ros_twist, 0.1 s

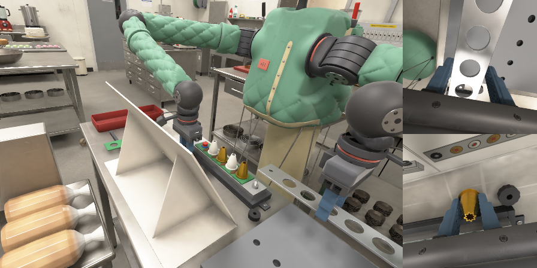R 580 67 865, 0 0 -100, 5 -100 0, 28. L 490 496 964, 0 0 -100, 100 5 0, 52. Camera 889 602 1273, -50 -73 -47, -84 53 7

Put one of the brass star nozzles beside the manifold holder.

right_twist: {linear: {x: 0.005, y: 0.001, z: -0.007}, angular: {x: 0.00, y: 0.00, z: 0.00}}
right_gripper: {position: 0.044}
left_twist: {linear: {x: 0.000, y: 0.000, z: 0.000}, angular: {x: 0.00, y: 0.00, z: 0.00}}
left_gripper: {position: 0.042}
